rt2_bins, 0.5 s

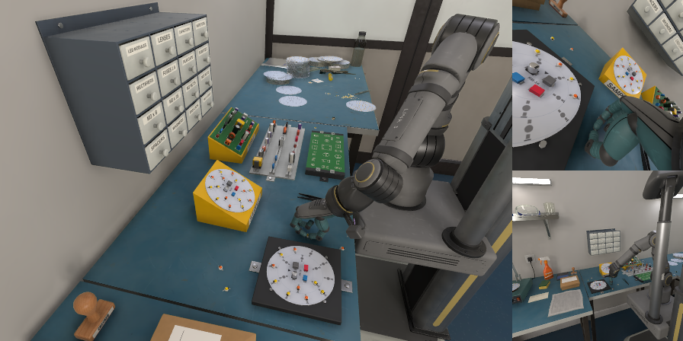R 305 255 -1, 0 0 -100, 97 -25 0, 0, tips 15 29 91, 16 45 92, 6 36 60. Base. Camera 325 704 488, 18 -80 -58, -97 -22 1

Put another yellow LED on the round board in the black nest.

0 125 143 142 128 128 101 254 128 128 128 128 128 128 128 128 128 128 128 128
